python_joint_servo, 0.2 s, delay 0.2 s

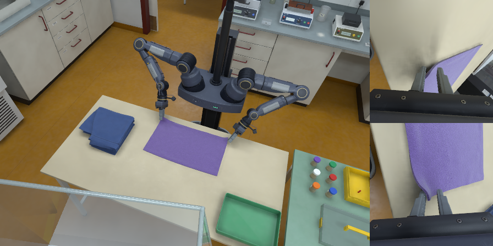R joints 96 66 47 141 -164 34 -9, 316 -277 32, 57 20 -80, 82 -6 57, 22. L joints 95 74 44 139 10 -26 -8, 322 216 29, 59 -40 -70, 79 9 61, 22. Torso joints 593. Base. Camera 1384 206 1410, -61 -18 -77, -33 94 5
right.servo_j([1.676, 1.152, 0.812, 2.455, -2.864, 0.589, -0.158])
right.gripper.move(0.022)
left.servo_j([1.658, 1.292, 0.764, 2.426, 0.171, -0.455, -0.138])
left.gripper.move(0.022)
torso.move(0.593)
base.move(0.000, 0.000, 0.000)

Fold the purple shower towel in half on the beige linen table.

right.servo_j([1.709, 1.150, 0.827, 2.443, -2.836, 0.558, -0.205])
left.servo_j([1.674, 1.273, 0.764, 2.417, 0.171, -0.421, -0.141])
